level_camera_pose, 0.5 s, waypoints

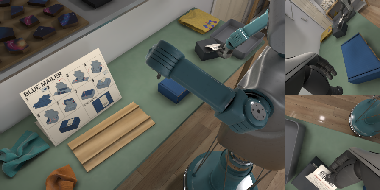R 451 947 1130, -29 43 86, 13 90 -41, 0, tips 16 42 123, 22 52 125, 5 52 125. L 95 898 874, -13 99 5, -35 0 -94, 30, tips 15 -24 124, 21 -69 125, 4 -69 126. Base. Camera 1856, 1 77 63, 100 -1 0
R613737533471543586513590459000t500500500i500500500m500500500 L524725468487599505465500406030t500500500i500500500m500500500 B500500500

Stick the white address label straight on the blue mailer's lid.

R601722518458547578522588458000t503527486i497483491m500490495 L524724468487599505465500406030
